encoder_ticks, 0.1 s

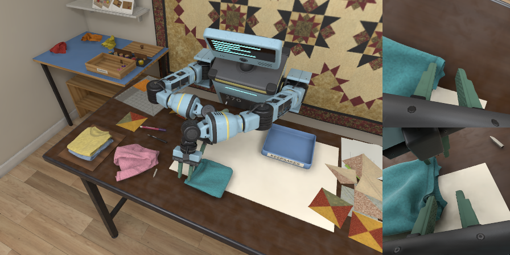R joints 121 26 -92 117 -144 88 94, 575 -58 45, 79 4 -61, 0 -100 -5, 32. L joints 129 -11 -98 40 -96 79 61, 687 -49 38, 37 5 -93, 14 -99 0, 32. Torso joints 351. Base. Camera 1233 281 900, -65 -35 -68, -46 89 -1
3420,2349,1006,3385,413,3048,3120,32,3519,1923,931,2507,952,2942,2739,32,351,0,0,2048

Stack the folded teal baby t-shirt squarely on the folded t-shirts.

3432,2354,1010,3385,429,3049,3100,32,3513,1909,963,2480,926,2958,2725,32,351,0,0,2048
